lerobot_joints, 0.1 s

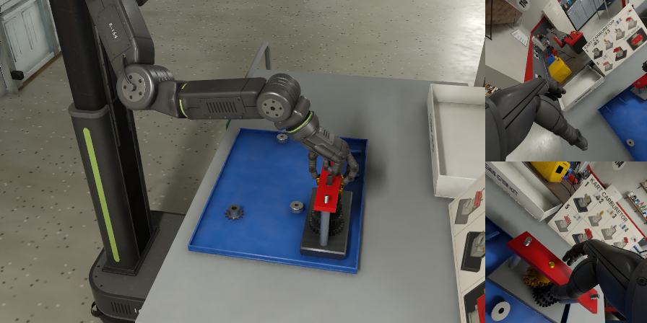R joints 25 30 2 74 -147 64 170, 598 -418 138, 3 0 -100, 100 -1 3, 49, tips 13 8 105, 20 70 105, 6 69 105, -9 35 49, -18 33 45. L joints 135 0 -112 88 -81 68 -95, 500 -102 486, 0 0 -100, -100 0 0, 81, tips 13 10 103, 18 -89 104, 3 -90 105, -11 -90 102, -24 -88 86. Torso joints 886. Base. Camera 644 -1302 797, -20 79 -58, 98 22 -4
{"right_j1.pos": 25.3, "right_j2.pos": 30.2, "right_j3.pos": 1.9, "right_j4.pos": 73.8, "right_j5.pos": -146.8, "right_j6.pos": 63.7, "right_j7.pos": 169.7, "right_grip.pos": 60, "right_thumb_x.pos": 13.2, "right_thumb_y.pos": 8.4, "right_thumb_z.pos": 104.5, "right_index_x.pos": 19.6, "right_index_y.pos": 69.7, "right_index_z.pos": 105.0, "right_middle_x.pos": 5.7, "right_middle_y.pos": 69.4, "right_middle_z.pos": 105.1, "right_ring_x.pos": -8.7, "right_ring_y.pos": 34.9, "right_ring_z.pos": 49.4, "right_little_x.pos": -18.2, "right_little_y.pos": 33.0, "right_little_z.pos": 45.4, "left_j1.pos": 135.0, "left_j2.pos": -0.4, "left_j3.pos": -112.4, "left_j4.pos": 87.8, "left_j5.pos": -80.5, "left_j6.pos": 68.1, "left_j7.pos": -95.2, "left_grip.pos": 100, "left_thumb_x.pos": 12.7, "left_thumb_y.pos": 10.3, "left_thumb_z.pos": 103.3, "left_index_x.pos": 17.7, "left_index_y.pos": -89.0, "left_index_z.pos": 104.3, "left_middle_x.pos": 3.3, "left_middle_y.pos": -89.5, "left_middle_z.pos": 105.2, "left_ring_x.pos": -10.5, "left_ring_y.pos": -90.1, "left_ring_z.pos": 102.1, "left_little_x.pos": -23.7, "left_little_y.pos": -87.9, "left_little_z.pos": 85.7, "t1.pos": 886.1, "forward.pos": 0.0, "left.pos": 0.0, "turn_left.pos": 0.0}

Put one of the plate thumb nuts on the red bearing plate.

{"right_j1.pos": 25.0, "right_j2.pos": 30.4, "right_j3.pos": 2.1, "right_j4.pos": 75.1, "right_j5.pos": -146.8, "right_j6.pos": 64.7, "right_j7.pos": 170.3, "right_grip.pos": 59, "right_thumb_x.pos": 12.2, "right_thumb_y.pos": 9.3, "right_thumb_z.pos": 104.5, "right_index_x.pos": 19.6, "right_index_y.pos": 70.0, "right_index_z.pos": 105.0, "right_middle_x.pos": 5.7, "right_middle_y.pos": 70.2, "right_middle_z.pos": 105.1, "right_ring_x.pos": -8.7, "right_ring_y.pos": 33.8, "right_ring_z.pos": 54.5, "right_little_x.pos": -18.3, "right_little_y.pos": 33.7, "right_little_z.pos": 47.7, "left_j1.pos": 135.0, "left_j2.pos": -0.4, "left_j3.pos": -112.4, "left_j4.pos": 87.8, "left_j5.pos": -80.5, "left_j6.pos": 68.1, "left_j7.pos": -95.2, "left_grip.pos": 100, "left_thumb_x.pos": 12.7, "left_thumb_y.pos": 10.3, "left_thumb_z.pos": 103.3, "left_index_x.pos": 17.7, "left_index_y.pos": -89.0, "left_index_z.pos": 104.3, "left_middle_x.pos": 3.3, "left_middle_y.pos": -89.5, "left_middle_z.pos": 105.2, "left_ring_x.pos": -10.5, "left_ring_y.pos": -90.1, "left_ring_z.pos": 102.1, "left_little_x.pos": -23.7, "left_little_y.pos": -87.9, "left_little_z.pos": 85.7, "t1.pos": 886.1, "forward.pos": 0.1, "left.pos": -0.2, "turn_left.pos": 0.0}
